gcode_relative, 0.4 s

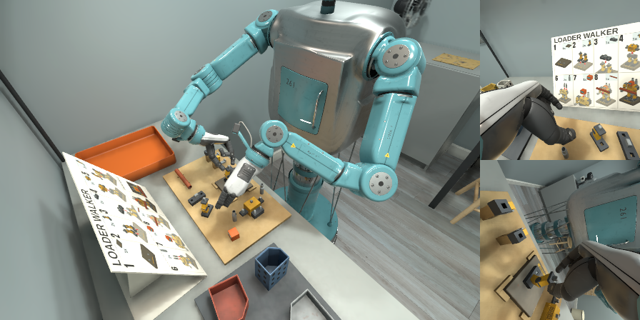R 432 -29 904, -3 51 -86, -100 1 4, 15, tips 15 27 124, 16 67 125, 6 45 63. L 539 111 948, 28 -41 -87, -82 -57 0, 30, tips 15 -16 124, 15 -78 125, 6 -44 74. Base. Camera 736 489 1465, -42 -61 -67, -80 60 -4

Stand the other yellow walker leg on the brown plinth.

T1 G91 G1 X17.8 Y-64.1 Z35.0 A0.0 B0.0 C0.0 S31.4
T1 M100 (thumb) 0.1 -7.4 0.1
T1 M100 (index) -1.0 6.4 0.0
T1 M100 (middle) 0.0 -0.1 8.1
T2 G91 G1 X20.3 Y-60.9 Z-29.8 A0.0 B0.2 C-0.5 S30.2
